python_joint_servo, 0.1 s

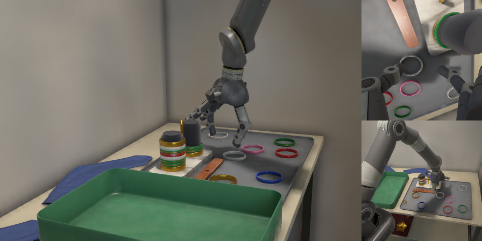R joints 6 44 -8 102 6 29 -24, 642 -131 79, 16 -4 -99, 98 -13 17, 70, tips 0 -48 176, 30 122 159, 0 46 178, -30 119 162. Torso joints 774. Camera -20 888 433, 61 -75 -25, -78 -63 -2
arm.servo_j([0.107, 0.764, -0.147, 1.782, 0.104, 0.513, -0.410])
arm.gripper.move(0.070)
arm.move_thumb(0.000, -0.048, 0.176)
arm.move_index(0.030, 0.122, 0.159)
arm.move_middle(0.000, 0.046, 0.178)
arm.move_ring(-0.030, 0.119, 0.162)
torso.move(0.774)

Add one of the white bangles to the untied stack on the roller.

arm.servo_j([0.151, 0.716, -0.131, 1.910, 0.161, 0.366, -0.394])
arm.move_index(0.030, 0.124, 0.157)
arm.move_ring(-0.030, 0.124, 0.157)
